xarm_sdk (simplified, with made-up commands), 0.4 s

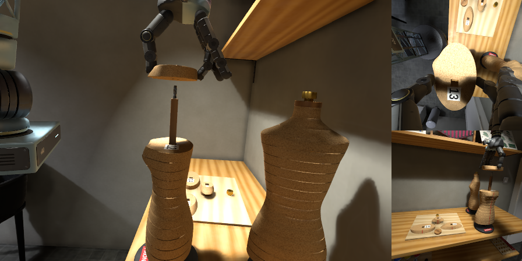R 487 -260 503, -5 2 -100, 93 -36 -5, 89, tips 0 -61 176, 30 103 173, 0 51 178, -30 106 172. Camera 329 -734 449, 40 90 -17, 92 -40 7
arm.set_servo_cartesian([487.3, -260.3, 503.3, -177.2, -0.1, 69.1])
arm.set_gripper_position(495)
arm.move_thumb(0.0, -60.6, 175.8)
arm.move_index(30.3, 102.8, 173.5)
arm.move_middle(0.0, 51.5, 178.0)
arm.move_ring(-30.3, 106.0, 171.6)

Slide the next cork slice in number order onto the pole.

arm.set_servo_cartesian([488.3, -260.2, 452.0, -177.1, -0.1, 69.1])
arm.set_gripper_position(412)
arm.move_thumb(0.0, -36.0, 173.9)
arm.move_index(30.3, 107.7, 170.2)
arm.move_middle(0.0, 17.0, 171.9)
arm.move_ring(-30.3, 107.9, 170.7)
